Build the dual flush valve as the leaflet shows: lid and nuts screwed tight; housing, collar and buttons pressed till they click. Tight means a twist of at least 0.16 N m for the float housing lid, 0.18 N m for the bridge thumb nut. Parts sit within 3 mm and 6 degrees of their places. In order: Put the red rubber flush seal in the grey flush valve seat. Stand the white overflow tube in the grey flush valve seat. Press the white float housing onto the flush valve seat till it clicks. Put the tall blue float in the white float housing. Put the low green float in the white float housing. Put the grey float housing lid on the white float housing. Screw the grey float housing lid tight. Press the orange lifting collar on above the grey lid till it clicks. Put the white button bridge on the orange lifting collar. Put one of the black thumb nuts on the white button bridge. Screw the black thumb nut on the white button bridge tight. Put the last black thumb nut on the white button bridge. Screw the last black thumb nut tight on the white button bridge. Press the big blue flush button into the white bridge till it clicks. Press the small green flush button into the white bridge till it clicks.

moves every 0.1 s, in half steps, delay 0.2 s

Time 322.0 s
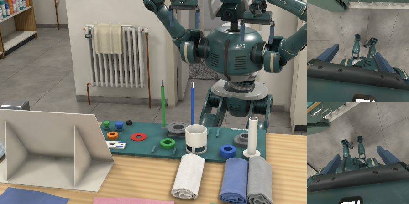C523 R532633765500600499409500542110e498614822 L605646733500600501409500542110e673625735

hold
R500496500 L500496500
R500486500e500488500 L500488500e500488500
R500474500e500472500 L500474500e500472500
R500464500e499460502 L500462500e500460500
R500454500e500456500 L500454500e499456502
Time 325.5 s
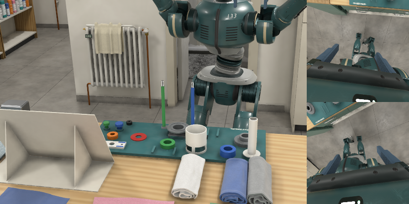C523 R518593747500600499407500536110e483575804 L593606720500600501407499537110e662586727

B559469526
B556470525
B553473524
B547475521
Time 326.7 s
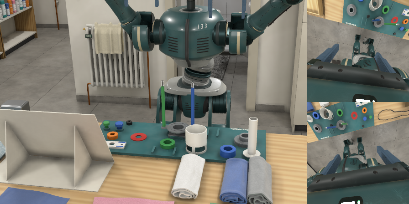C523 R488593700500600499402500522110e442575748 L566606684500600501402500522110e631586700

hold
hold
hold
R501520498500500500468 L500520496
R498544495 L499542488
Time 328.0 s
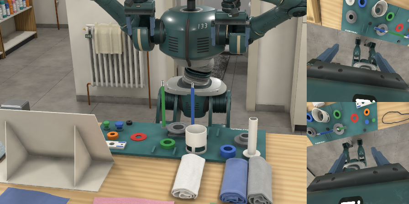C523 R485622691500600499402500520078e433583743 L567631668500600501402500522110e636597693

R489596456498488499500e489534465 L527570424
R488596458499488502500e493534462 L527570424
R488598458499488502500e495536461 L525570423
R490598459500488500500e498538461 L521572425
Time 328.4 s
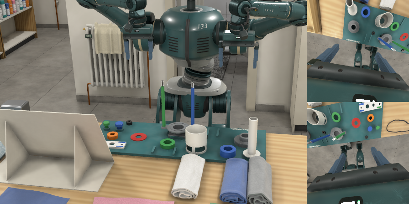C523 R483643681500600499401501512078e431590735 L573646652500600501402499522110e637606688

R490598459498488499500e500540462 L516572431
R490598459498490499500e503542461 L511570440
R491600461500492500500e505544460 L507562456
R494600465500492500500e507544461 L502548474
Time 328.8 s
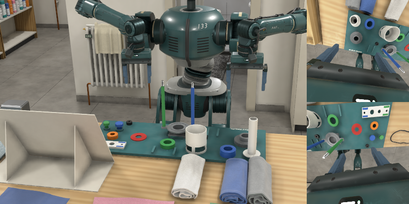C523 R480667671500600499400500502078e430601725 L578664634500600501402499522110e635614683

R494602469497494501500e509546462 L501526489
R494600472497496501500e510548464 L499508497
R496598478e511548467
R498592483e510546472
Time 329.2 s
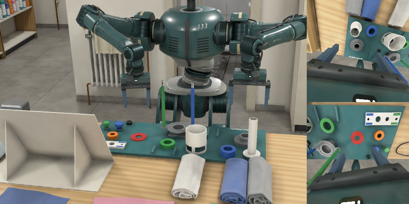C523 R479686664500600499400500497078e432608718 L578673629500600501403500522110e634616681

R498578490
R498556495
R500530500e499524493
hold
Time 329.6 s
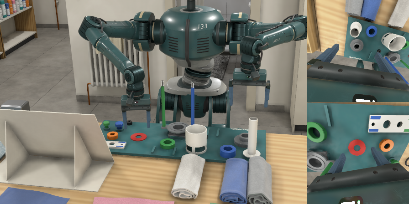C523 R478706660500600499400500497078e434618712 L578673629500600501402500522110e634617681

hold
hold
hold
hold
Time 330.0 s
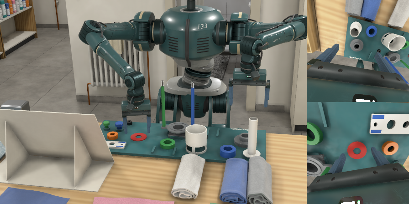C523 R479709660500600499400500497078e434621711 L578673629500600501402500522110e634616681

R502508501501500498500
R505516503
R505522503
R502520501
R499516502
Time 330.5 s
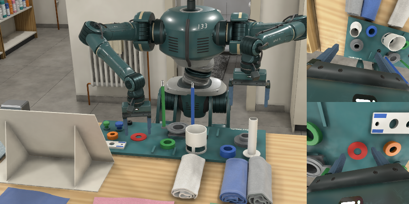C523 R479712660501600499400501497078e434622710 L578673629500600501402500522110e634616681

R499512502
hold
R500502500
R501500498500500500460
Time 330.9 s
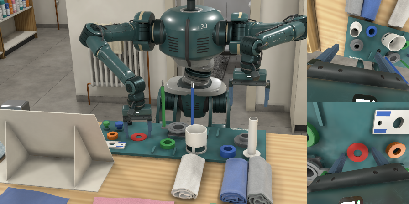C523 R479715660501600499400501497078e434624710 L578673629500600501402500522110e634616681

R500500500500500500460
R500500500500500500460
R500500500500500500460
R500498500500500500490
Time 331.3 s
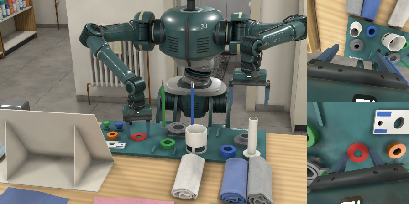C523 R479715660501600499400501497064e434624710 L578673629500600501402500522110e634616681

R500490500500500500490
R500476500500500500490
R500460500
R500450500
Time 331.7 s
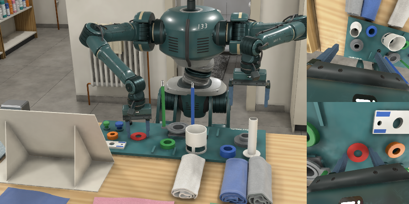C523 R479713660501600499400501497063e434624710 L578673629500600501402500522110e634616681

R500454500
R500466500
R500482500
R500494500
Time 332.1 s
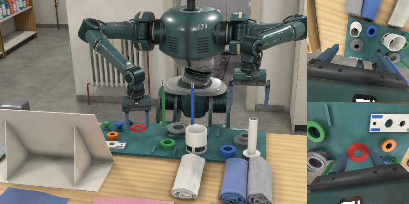C523 R479703660501600499400501497063e433619712 L578673629500600501402500522110e634616681

hold
hold
R500480500500498500500
R501458498500496500500e500476509
R508442493500488500500e505470507
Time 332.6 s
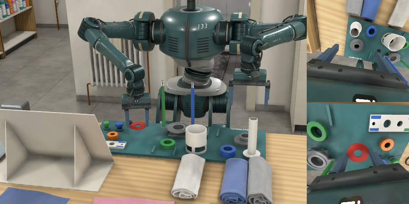C523 R479702660501600499400501496063e433619713 L578673629500600501402500522110e634616681

R519436485500480500500e514474499
R538434470500472500500e528480485
R556438462500466500500e547484471
R573446464500462500500e556486466
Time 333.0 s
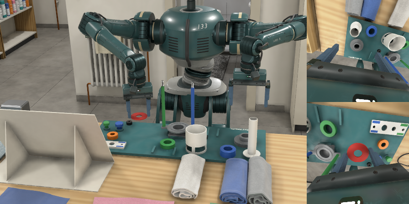C523 R482690658501600499401501485063e434613714 L578673629500600501402500522110e634617681

R582452473500462500500e561488466
R586458491500462500500e558486472
R587464512500462500500e551484481
R579478530498468499500
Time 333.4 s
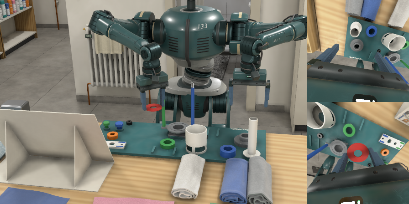C523 R498678652501600500409501459063e445610707 L578673629500600501402500522110e634616681

R568494543500476500500
R553516546500482500500
R540536544501488498500
R527558535501494498500
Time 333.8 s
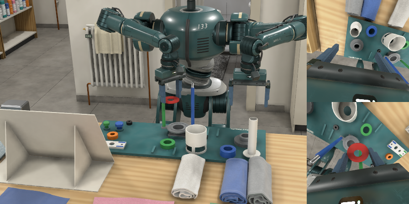C523 R515676660500600499421500439063e455608703 L578673629500600501402500522110e634616681

R516572522e509522487
R508578511
R503574504
R500566500
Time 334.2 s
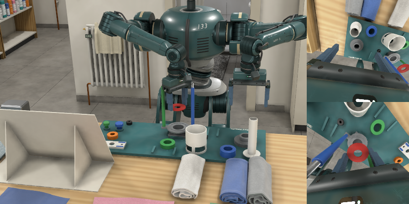C523 R519690665501600500423501437063e456612701 L578673629500600500402500522110e634616681

R499554497
R500530500
hold
hold
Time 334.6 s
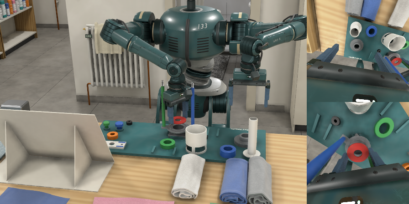C523 R519701665501600500422501437063e457618698 L578673629500600501402500522110e634616681

hold
R500510500
R500520500
R500522500497500501500
R501516498
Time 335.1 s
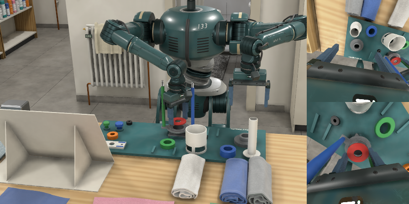C523 R519703665501600500422501437063e457620698 L578673629500600501402500522110e634616681

R500512500500500500500
R500510500
hold
hold
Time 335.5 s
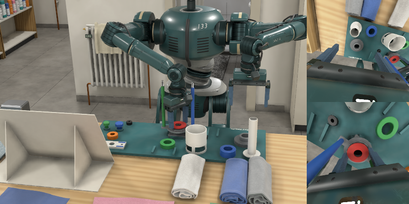C523 R519706665501600499422500437063e458621698 L578673629500600501402500522110e634616681

hold
R500500500500500500514
R500500500500500500510
hold
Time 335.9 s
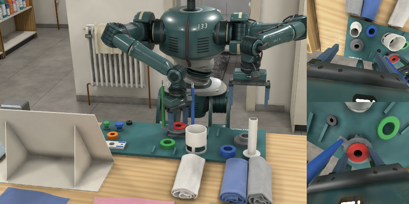C523 R519706665501600499422500437064e458621698 L578673629500600501402500522110e634616681

hold
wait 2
R500484500 L502502492500510500460
R498466499 L504506484500522500460
R498446499e494466511 L508506472500536500460
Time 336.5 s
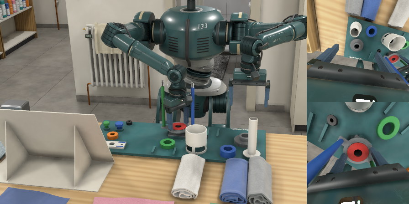C523 R519706665501600499422500437073e458621698 L578673629500600501402500522110e634616681

R498434499e495460513 L512506464500546500460
R494426494500504500500 L512506461500550500460
R486428488500510500500 L507506461500548500467
R479438480500516500500 L502504470500540500500
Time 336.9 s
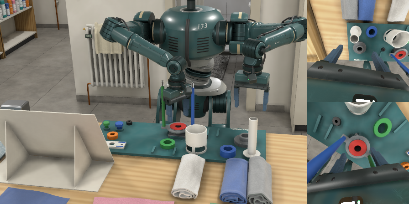C523 R519696665501600499422500437073e457615700 L580674624500600501411499545083e631618679

R470452475502522501500 L500504482498532499500e488498493
R459468471502530501500 L500504491497518501500
R446482469500540500500
R434494472500548500500
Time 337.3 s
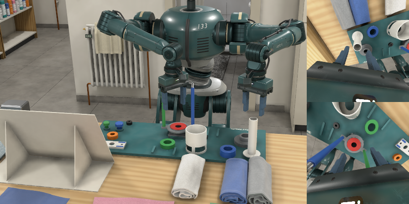C523 R513682660501600499415500448073e453609703 L581675617500600501430499571050e628619677

R426500477500552500500e466494521
R422500486500556500500
R421500492500556500500
R419500500500556500500
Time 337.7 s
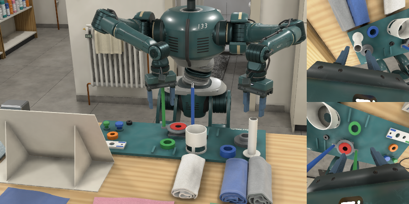C523 R499680655501600499402501482073e445608708 L581675617499600500430499572050e628619677

R415502507500556500500
R415500512500556500500e454492539
R414500513500554500500e458490541
R413500515500554500500
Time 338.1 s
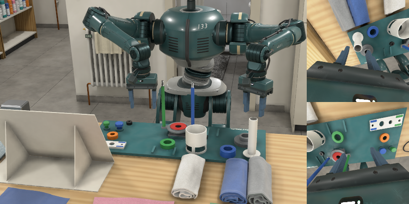C523 R483680655501600499402501519073e438608713 L581675617499600500430499572050e628619677

R413500515500554500500e453510541
R415500512502550501500e455522537
R418500506502544501500e464518533
R429502501500530500500
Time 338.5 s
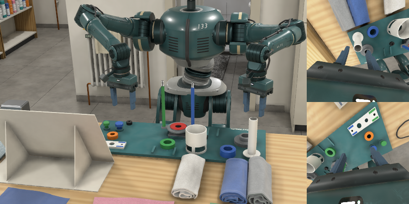C523 R465680658501600498417502556073e428608722 L581675617499600500430499572050e628619677

R445500498500518500500
R469500499
hold
hold
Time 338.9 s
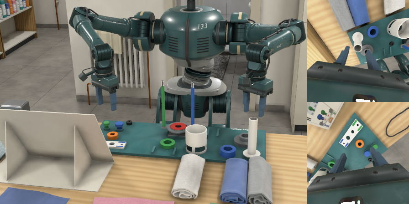C523 R449680658502600498434502575073e422611728 L581675617499600500430499572050e628619677

hold
hold
L500516500
L500532500501500498500
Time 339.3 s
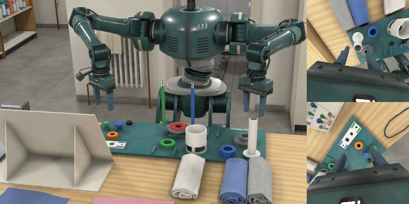C523 R448680659501600499434502575073e422611728 L581675617499600500430499572050e628619677

L502542501
L500540500
L500532500
L500522500
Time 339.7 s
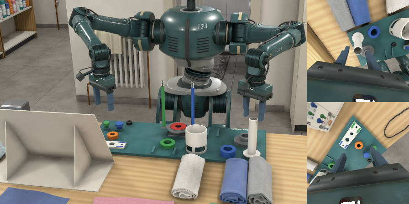C523 R448680659501600499434502575073e422611728 L581682617500600501430500572050e628623676

L500512500
L500506500
L500502500
L500500500500500500460
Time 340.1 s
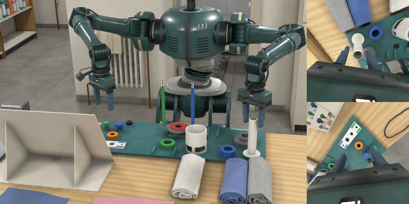C523 R448680659501600499434502575073e422611728 L581686617500600501430500572050e628624676

L500500500500500500460
L500500500500500500460
L500500500500500500462
hold
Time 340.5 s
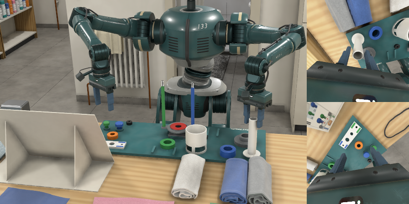C523 R448680659501600499434502575073e422611728 L581686617500600501430500572033e628624676

hold
L500498500
L500488500
L500474500
L500460500e496478503
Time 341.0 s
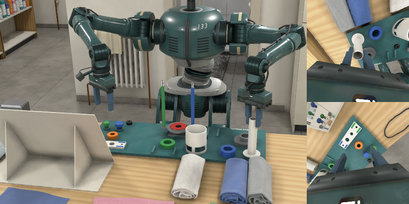C523 R448680659501600499434502575073e422611728 L581686617500600501430500572029e628624676

L500452500
L500454500
L500464500
L500480500
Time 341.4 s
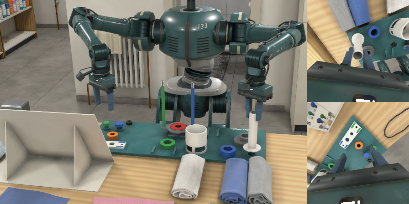C523 R448680659501600499434502575073e422611728 L581679617500600500430500572029e628620677

hold
hold
hold
L489484499
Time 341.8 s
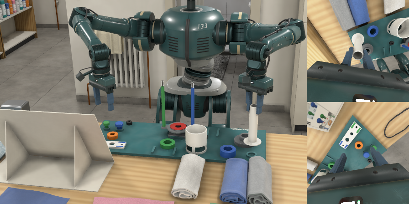C523 R448680659501600499434502575073e422611728 L581674617500600501430500572029e627619677

L475466500499500502500
L448456504499502502500
L426460508500504500500
L408464512500508500500e439472486
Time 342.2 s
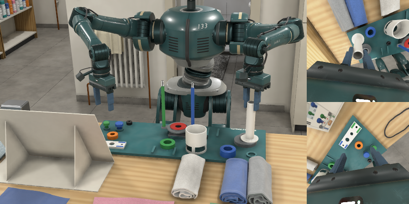C523 R448680659501600499434502575073e422611728 L577669617499600500430499572029e626618676

L401468516500512500500
R500500500 L401472525500514500500
L402476532500514500500
L405478543500516500500
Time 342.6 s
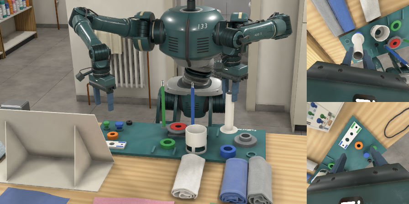C523 R448680659501600499434502575073e422611728 L555661621500600501436499577029e610612673

L409482552500516500500e451482499
L415488562499514502500e461482502
L420492571499512502500e466482505
L428504580500510500500
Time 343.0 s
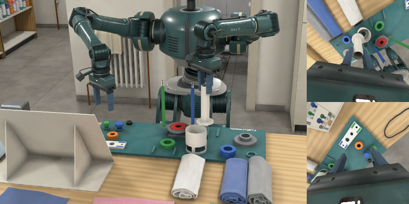C523 R448680658501600499434502575073e422611728 L538657631500600500444500583029e602610672

L439514585500506500500
L452524586
L461532583502502501500
L471540577e491500500
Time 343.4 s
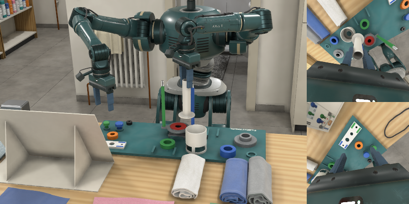C523 R448680658501600499434502575073e422611728 L523659648500600500449500586029e595607673

L479546566e489502499
L488550544e493510496
L495548522
L498530508
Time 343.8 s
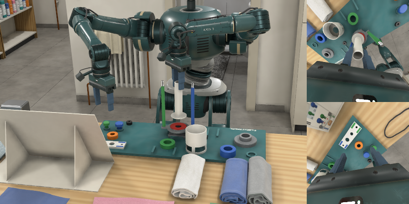C523 R448680659501600499434502575073e422611728 L518669665500600500450499587029e593608673

hold
hold
hold
L500506500
L498514499501500498500
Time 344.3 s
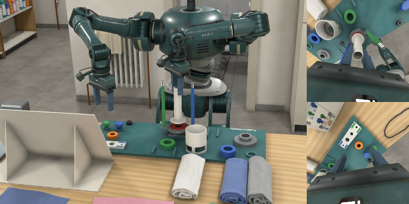C523 R448680659501600499434502575073e422611728 L517673666499600501450499587029e593610672

L500516500
L500514500
L500512500
L500512500
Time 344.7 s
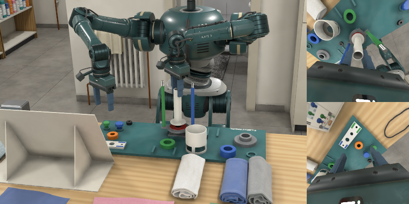C523 R448680658501600499434502575073e422611728 L517676666500600501450499587029e592611671

L500512500
L500512500
L500508500
hold
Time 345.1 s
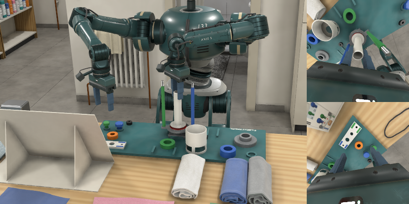C523 R448680658501600499434502575073e422611728 L517678666500600501450499587029e592612671

hold
hold
L500500500500500500515
hold
hold
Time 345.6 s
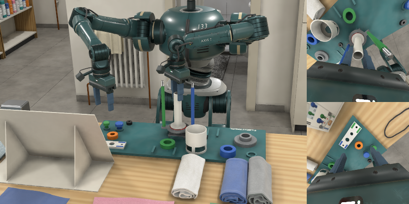C523 R448680658501600499434502575073e422611728 L517679666500600501450499587029e592613671

hold
hold
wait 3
L500480500
L501460498499500502500
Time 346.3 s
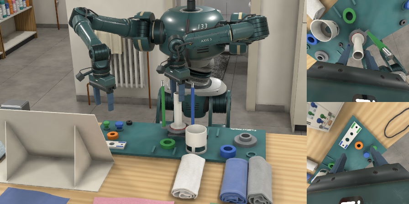C523 R448680658501600499434502575073e422611728 L517679666500600501450499587044e592613671

L502450496
L504454488e503476508
L512462465
L520474441500500500540
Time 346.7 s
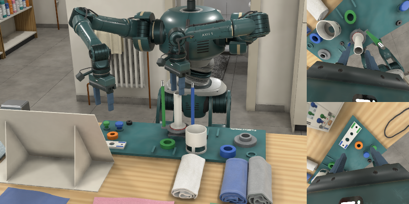C523 R448680659501600499434502575073e422611728 L517671665499600501450499587044e593610672

L530498421500500500540
L538524411500500500540
L540546415500500500540
L541560422498500499532e512532490
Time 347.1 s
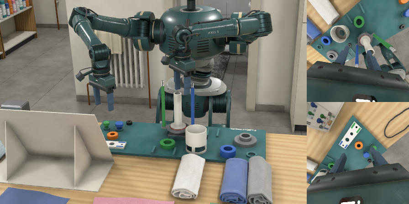C523 R448680659501600499434502575073e422611728 L522668651499600501450499587057e595609672

L537572438
L530576452
L519568469
L510554485
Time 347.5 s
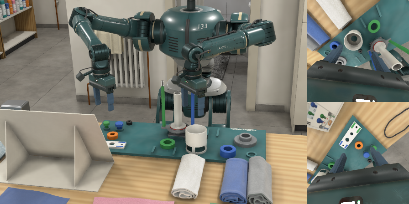C523 R448680659501600499434502575073e422611728 L530682636500600501450499587093e598617669

L505530496500500500500
L500510500
hold
hold
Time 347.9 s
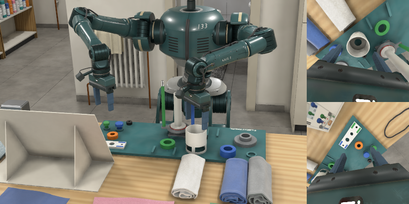C523 R448680658501600499434502575073e422611728 L532691633500600501450499587094e599624668

hold
L500514500
L499528502
L499536502
L498534499e496512498
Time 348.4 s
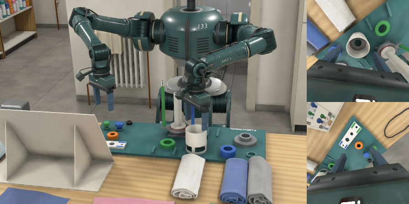C523 R448680659501600499434502575073e422611728 L532693633499600501450499587094e598624668

L498528499e494504499
L500522500e498508499
Le500504500
L503504499
